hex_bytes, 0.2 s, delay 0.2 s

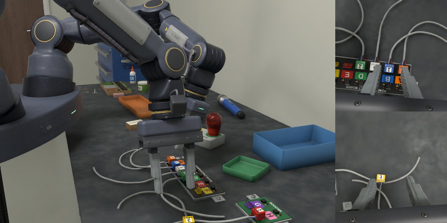R 10 304 556, 9 95 -28, -95 0 -31, 51. L 20 318 799, -34 93 -12, -37 -1 93, 33. Base. Camera 399, 0 28 96, 100 1 0

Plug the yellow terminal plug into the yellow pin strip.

7C378F8647C58158A68A779099D6978B06C46008C7800800800
